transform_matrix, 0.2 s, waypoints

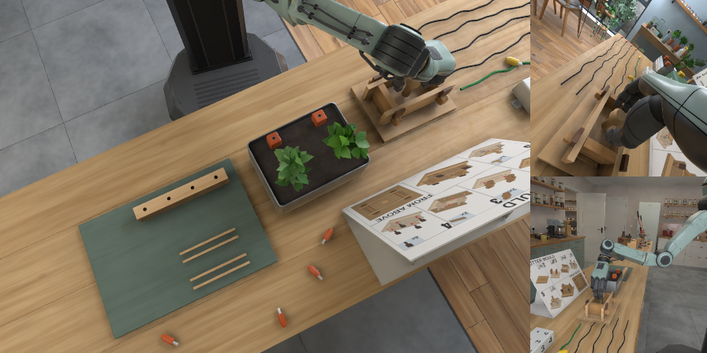R 546 412 105, -1 2 -100, -19 98 2, 52, tips 20 24 149, 30 96 150, 6 94 151, -13 48 80. Camera 916 -11 904, -28 4 -96, 26 96 -4
matrix: -0.982 -0.190 -0.012 0.546 -0.191 0.981 0.021 0.412 0.008 0.023 -1.000 0.105; gripper: 0.052; thumb: 0.020 0.024 0.149; index: 0.030 0.096 0.150; middle: 0.006 0.094 0.151; ring: -0.013 0.048 0.080

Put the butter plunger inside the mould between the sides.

matrix: -0.982 -0.190 -0.018 0.547 -0.190 0.981 0.022 0.412 0.014 0.025 -1.000 0.105; gripper: 0.056; thumb: 0.020 0.020 0.149; index: 0.031 0.095 0.149; middle: 0.007 0.095 0.151; ring: -0.013 0.048 0.081
